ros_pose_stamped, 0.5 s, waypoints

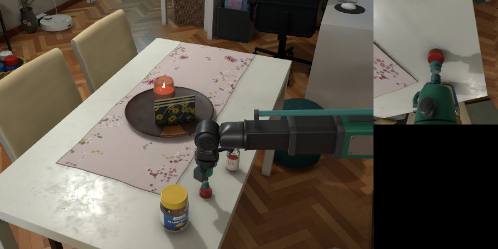R 701 171 785, 0 0 -100, -96 28 0, 40. Camera 453 943 1607, 30 -75 -59, -93 -37 0
pose: {position: {x: 0.7014, y: 0.1710, z: 0.7846}, orientation: {x: 0.600, y: -0.800, z: 0.000, w: 0.000}}
gripper: {position: 0.0400}

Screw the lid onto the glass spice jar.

pose: {position: {x: 0.6997, y: 0.1699, z: 0.7674}, orientation: {x: 0.602, y: -0.798, z: -0.001, w: 0.001}}
gripper: {position: 0.0000}
